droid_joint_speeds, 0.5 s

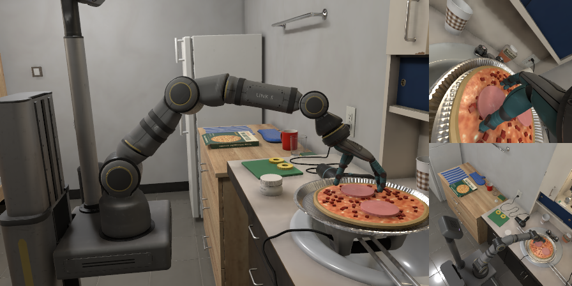R joints -1 36 -24 67 7 43 12, 630 -154 182, 0 1 -100, 87 -50 0, 81, tips 13 -9 104, 18 87 104, 4 88 105. Torso joints 477. Base. Camera 214 -921 493, 10 97 -24, 99 -11 -3

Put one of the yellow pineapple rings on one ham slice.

[-0.47, -0.38, -0.34, 0.44, -0.44, -0.32, 0.48, 0.01, 0.000, 0.000, 0.000, 0.000, 0.000, 0.000, 0.000, 0.000, 0.000, 0.000, 0.000, 0.000, 0.000]
